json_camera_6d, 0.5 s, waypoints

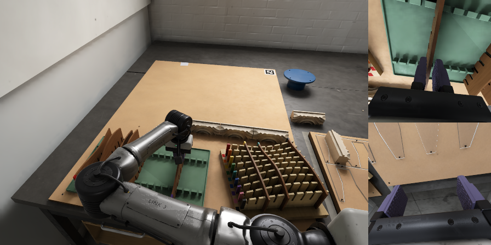R 807 178 614, 1 77 64, 98 12 -16, 94. L -17 134 836, 1 77 64, -98 -11 15, 15. Camera 756, -1 -77 -64
{"right": {"position": [0.807, 0.178, 0.614], "rotation": [0.196, -0.628, 0.753, 0.980, 0.120, -0.156], "gripper": 0.094}, "left": {"position": [-0.017, 0.134, 0.836], "rotation": [-0.187, 0.627, -0.756, -0.982, -0.111, 0.151], "gripper": 0.015}}

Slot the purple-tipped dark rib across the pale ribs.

{"right": {"position": [0.807, 0.178, 0.614], "rotation": [0.196, -0.628, 0.753, 0.980, 0.120, -0.156], "gripper": 0.094}, "left": {"position": [-0.017, 0.139, 0.841], "rotation": [-0.187, 0.629, -0.755, -0.982, -0.111, 0.151], "gripper": 0.000}}
